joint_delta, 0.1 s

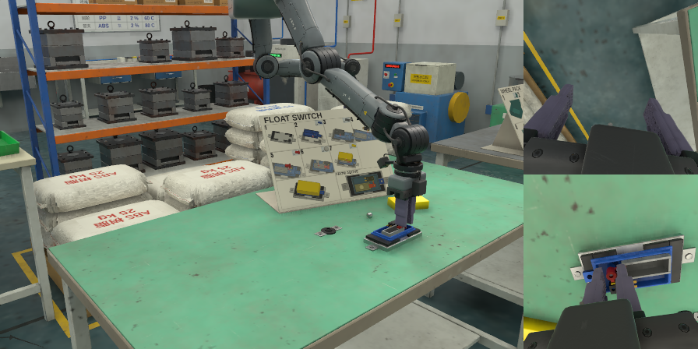R joints 16 20 59 44 7 -69 -10, 296 -674 49, 1 0 -100, -85 -53 -1, 17. L joints -1 0 2 94 -1 -90 -1, 437 255 147, 5 0 -100, 0 -100 0, 94. Torso joints 666. Base. Camera -194 -1749 522, 11 95 -29, 99 -12 -1

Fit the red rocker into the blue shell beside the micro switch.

R500500500500500500500516 B500500500
